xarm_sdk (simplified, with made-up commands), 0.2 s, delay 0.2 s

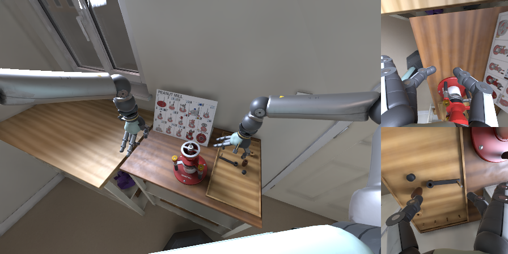R 492 -291 113, 5 7 -100, 59 80 9, 91, tips 0 -55 145, 23 101 131, 0 54 147, -23 102 129. L 582 187 185, 0 0 -100, 79 -62 0, 34, tips 0 27 145, 23 -101 131, 0 -25 147, -23 -101 130. Base. Camera 137 -12 699, 70 -9 -71, -13 -99 0
right.set_servo_cartesian([491.7, -291.4, 112.7, 175.0, 0.0, 143.5])
right.set_gripper_position(614)
right.move_thumb(0.0, -54.9, 145.1)
right.move_index(23.0, 100.5, 131.1)
right.move_middle(0.0, 53.9, 146.7)
right.move_ring(-23.0, 102.4, 129.1)
left.set_servo_cartesian([582.4, 186.6, 184.9, 179.8, -0.1, 51.8])
left.set_gripper_position(229)
left.move_thumb(0.0, 26.8, 144.7)
left.move_index(23.0, -100.6, 131.0)
left.move_middle(0.0, -24.8, 146.5)
left.move_ring(-23.0, -101.4, 130.3)
base.move(0.0, 0.0, 0.0)

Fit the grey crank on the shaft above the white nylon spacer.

right.set_servo_cartesian([491.0, -290.5, 91.0, 174.8, 0.1, 143.5])
right.set_gripper_position(806)
right.move_thumb(0.0, -69.5, 145.1)
right.move_index(23.0, 102.8, 128.8)
right.move_middle(0.0, 67.7, 146.7)
right.move_ring(-23.0, 102.0, 129.6)
left.set_servo_cartesian([582.4, 186.9, 184.8, 179.8, 0.0, 51.8])
left.set_gripper_position(226)
left.move_thumb(0.0, 26.7, 145.0)
left.move_index(23.0, -103.0, 128.7)
left.move_middle(0.0, -24.9, 146.5)
left.move_ring(-23.0, -103.1, 129.5)
base.move(-0.1, -0.1, 0.0)
